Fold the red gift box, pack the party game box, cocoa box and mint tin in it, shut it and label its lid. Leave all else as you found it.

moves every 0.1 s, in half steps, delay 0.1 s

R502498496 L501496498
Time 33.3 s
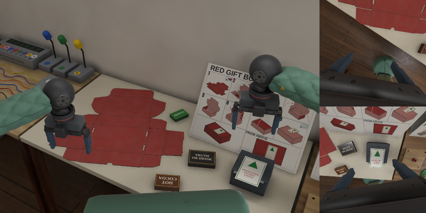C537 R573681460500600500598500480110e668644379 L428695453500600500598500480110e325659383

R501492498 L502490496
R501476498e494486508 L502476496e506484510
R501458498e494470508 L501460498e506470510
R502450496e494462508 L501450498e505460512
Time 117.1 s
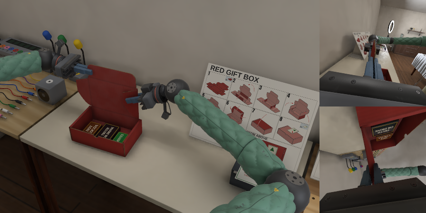C537 R468697524415541534463500407008e581681397 L434674537593504462462510408002e309649456

R493496501 L495512475590500464500e493554496
L499516477592500463500e497564496
L501516478592500463500e500566496
L501520480592500463500e505568496
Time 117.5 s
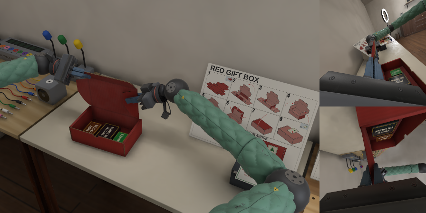C537 R468697524416542534463501407008e581680397 L432677533593502464474573437002e302660453

L501522485592500463500e511570497
L504524488590500464500e519572499
L505524491591500462500e525572500
L506524497590500464500
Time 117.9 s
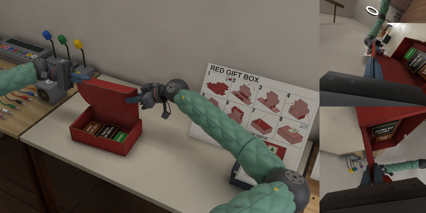C537 R468697524416542534462501407008e581680397 L431681531594500465497600494002e301672451

L509522500592500463500
L512522504592500463500
L512518504587498465500
L510512503556498476500e537536506
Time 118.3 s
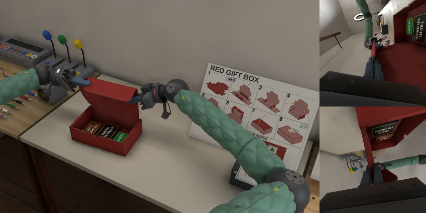C537 R468697524416542535462501407008e581680397 L432686533593498464522582553002e305684450

L506502497524498490512e524514506
L500494491499500502500
L490488490488500505500
L462490503
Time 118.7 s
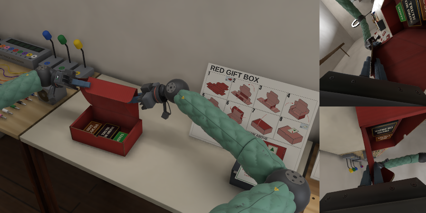C537 R468697524416541535462500408008e581680397 L432687533593498464526573564014e304684449

L431494520499500502503
L409504531511502501500
L406504531522504501508
L419504529539508503500
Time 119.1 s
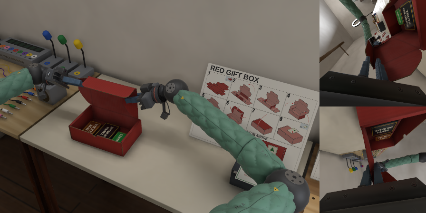C537 R467697524416541535462500408008e581680397 L421686536593499464525573564017e301683448

L432506529551510507508e529472522
L460512540557512508500e555468532
L490520553558512506508e587470544
L521526559560514507500
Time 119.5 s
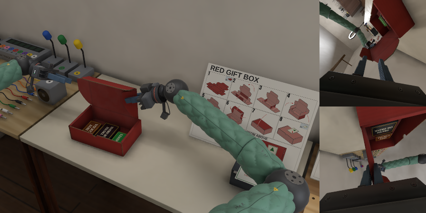C537 R467697524416541535462500408008e581680397 L407689544591514460528550582034e302678450

L536526560560512507509
L542524557558512506500
L536522551554510506500
L524514531536506505500
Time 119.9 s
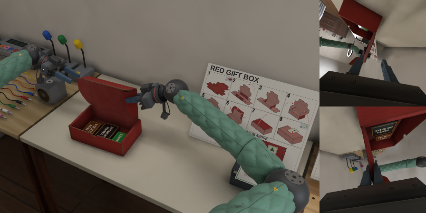C537 R467697524416541535462500408008e581680397 L413695558586536463536510593050e324671459

L508504511
hold
L497496496500500500500
L500496496
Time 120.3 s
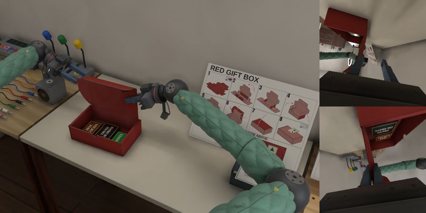C537 R467697524416541535462500408008e581680397 L416697561584541465538501593050e326670460

hold
hold
R499494497 L500496496
R500494496
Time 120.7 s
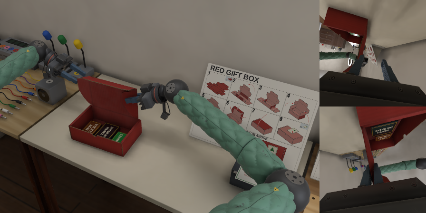C537 R467697524416541535462500408008e581680397 L416697561584541465538501592050e326670460

L498498495
L498498495
hold
hold
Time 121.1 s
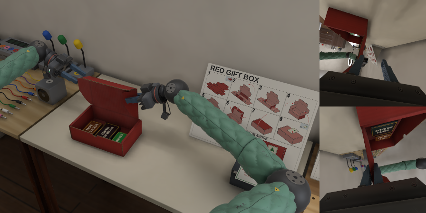C537 R467697524416541535462500408008e581680397 L416697561584541465538501593050e326670460

L514496494501506498500
L531496489501510498500
L549496481
L545498474
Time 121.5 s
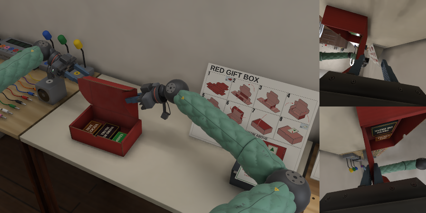C537 R467697524416541535462500408008e581680396 L421697560583541462542500591050e330670461

L515496467
L481496463500500500500
R496494498 L465496459
L474496455e464512487
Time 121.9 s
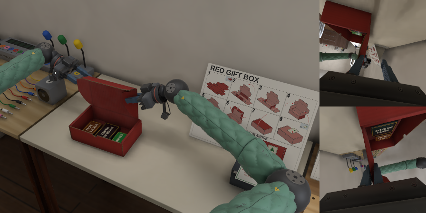C537 R467697524416541535462500407008e581680397 L423697553583541462542500591050e324672459

L490496451e471508491
L501498446
L517498448
L529496454
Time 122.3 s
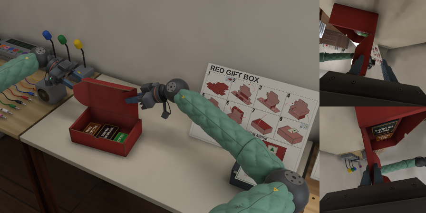C537 R467697523415541532464500407008e581681397 L422697544583541462542500591050e312673455

L539496466500502500497
L544496473500502500490
L552496480
L556496485500500500486
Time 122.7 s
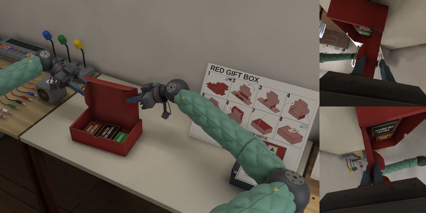C537 R468697524416541535462500408008e581680397 L431697537582541461543500590040e311675455

L546496491
L536496497500500500490
L521496502501500498483
L515496501501500498484
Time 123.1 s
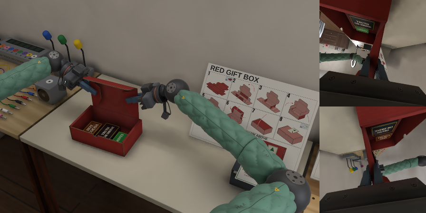C537 R468697524416541535462500408008e581680397 L438697537582541461543501590009e316676456

hold
L506496497
L505496496500498500500
hold
hold
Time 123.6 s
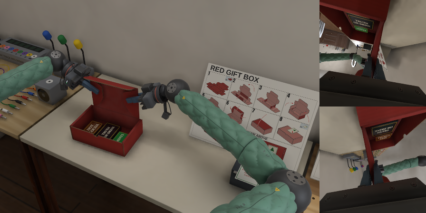C537 R468697524416541535461500408008e581680396 L439697537582541461543500590008e317676456

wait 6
R492496498500500500510 L504498497500498500510
R493496496500502500505 L502498496500498500505
R494496494500504500518 L498498495500498500518
R498496492500506500500 L494496494
R503496490500508500525 L487496495500498500533
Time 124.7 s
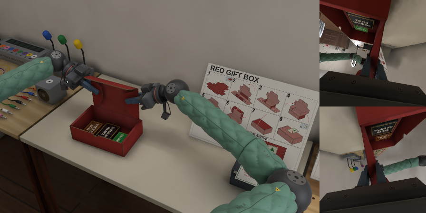C537 R468697523416541536460500408021e582679396 L439697537582541460543501590013e317676456

R513498480 L472496497e500500500
R526498469500502500504 L457498500501500498507e493502496
R549498460 L436496509e490500497
R560500464500498500492 L429492519503500504500
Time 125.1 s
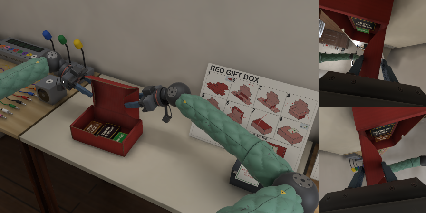C537 R472697519418541539457500410050e587678389 L433697537583540461543500591050e311675455

R565518494500490496500 L424464527510498519500
R553538528499482488479 L433434528521496534500
R521560554496472482500e442518575 L467406519531496548500
R490568561494466477486 L503400506535494557500
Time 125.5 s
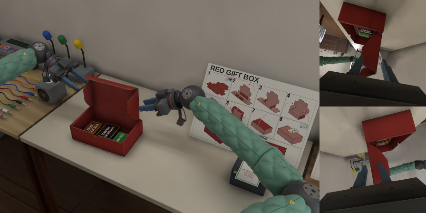C537 R484702520417545532465501406028e585681391 L419688542576556467541498591050e306660455

R457570550495464475500 L541402490537494563500
R442572532495466475486 L556420480537494563500
R429566514495464475500 L576446468538496561500
R425558501497466476500 L589474461538496561500e605392515
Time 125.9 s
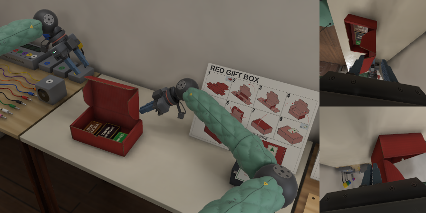C537 R476718529420559509489501401000e569682409 L428671541545589489540491591050e315632457

R445534498498478483500 L599494455535496557500
L599500455532496551500
L606510450520496531500
L607516448509498514500
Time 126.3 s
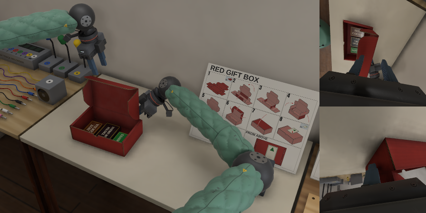C537 R467724529426567497503499400000e563682415 L448670532508599513542485590050e337614458

L566516465
L521506486
hold
hold
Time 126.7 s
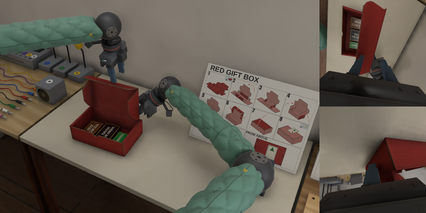C537 R467725529426567498503499400000e562682416 L460673527505599515541485590050e343615459

hold
L502496496
R501498498
R501498498 L501496498
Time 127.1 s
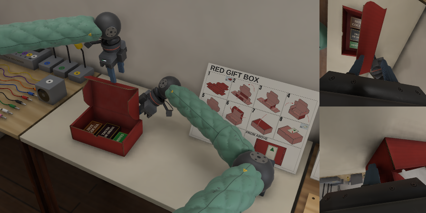C537 R468724529426567498503500400000e563682415 L460673526506599514542485590050e344615459

hold
hold
hold
hold
R497496489503498499500 L495512497
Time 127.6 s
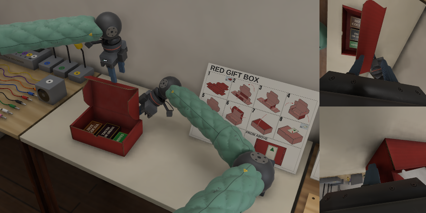C537 R468724529426567498503500400000e563682415 L460673527506599514541485590050e344615459

R493496483 L491526495
R494498486500498500500 L488530489
L486522479
L480528462501500498500
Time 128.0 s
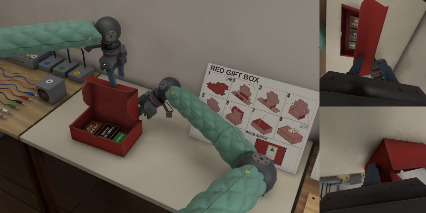C537 R467724527426567497504500400000e564682414 L459678525506599514541485590050e341617460

L475538446e470522502
L471550439e466522500
L471556439
L475562446
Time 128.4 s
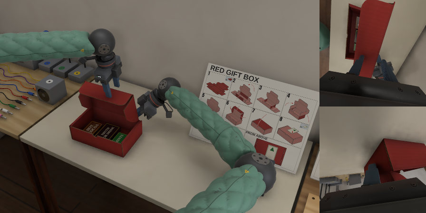C537 R467725527426567497504500400000e564682414 L455685516507599515541484590050e334618459

L480562453
L483560464506500497500
L487554473514500494494
L487546477522500489500
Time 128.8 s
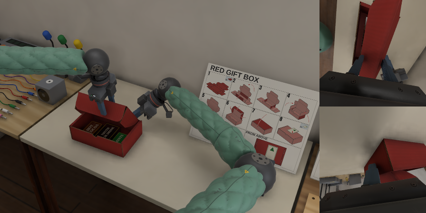C537 R467725527426567497504500400000e564682414 L450698506508598518541480589051e325623458

L490536481527500487500
L491530484527500487500
L493528487527500487500e479520498
L493530487529500488500e480522499
